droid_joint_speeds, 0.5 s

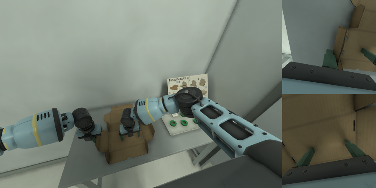R joints 96 10 -117 79 87 -61 72, 469 -37 15, 1 0 -100, 0 -100 0, 100. L joints 94 35 -102 96 80 -73 58, 468 170 71, 0 0 -100, -9 -100 0, 0. Torso joints 490. Base. Head -15 37. Camera 133 -22 627, 77 -20 -61, -25 -97 0

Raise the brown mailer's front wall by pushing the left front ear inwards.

[0.00, 0.00, 0.00, 0.00, 0.00, 0.00, 0.00, 0.09, 0.04, 0.19, -0.10, 0.41, -0.11, 0.06, -0.47, 1.00, 0.000, 0.000, 0.000, 0.000, 0.00, 0.00]
